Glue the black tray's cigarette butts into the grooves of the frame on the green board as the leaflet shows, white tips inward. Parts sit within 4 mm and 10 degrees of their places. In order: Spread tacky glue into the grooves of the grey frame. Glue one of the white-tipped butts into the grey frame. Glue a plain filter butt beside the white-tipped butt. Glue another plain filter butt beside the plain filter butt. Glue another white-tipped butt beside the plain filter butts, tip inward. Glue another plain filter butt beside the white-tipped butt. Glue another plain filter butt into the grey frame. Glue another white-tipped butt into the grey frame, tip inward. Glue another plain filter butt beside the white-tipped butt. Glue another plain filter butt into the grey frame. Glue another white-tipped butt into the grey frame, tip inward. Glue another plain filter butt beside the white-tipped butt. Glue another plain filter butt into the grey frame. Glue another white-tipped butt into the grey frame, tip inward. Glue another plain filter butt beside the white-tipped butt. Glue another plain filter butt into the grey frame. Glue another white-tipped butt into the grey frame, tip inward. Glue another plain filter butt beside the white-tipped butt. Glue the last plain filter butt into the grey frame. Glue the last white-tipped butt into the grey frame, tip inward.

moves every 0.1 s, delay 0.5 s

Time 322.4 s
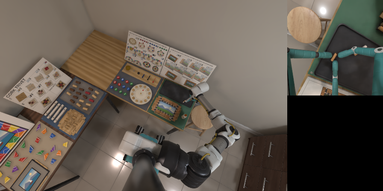C569 R611798355500600500413500549018t500484667i513508668m487508667e623701267

Ri495497499m505497499
Rt500501499i499499499m501499499
Rt500504498i497498497m503498497
Rt500505497i496497496m504498496
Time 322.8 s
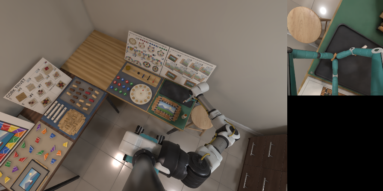C569 R611798355500600500413500549008t500489667i509505668m491505668e623701267

R499498500i496497497
R499494500
R499490499
R499487499t500504499
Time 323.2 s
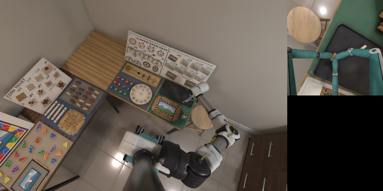C569 R610798355500600500413500549005t500487668i505503668m494503668e623701267

R499486499
R499486500
R499488500
R499492499
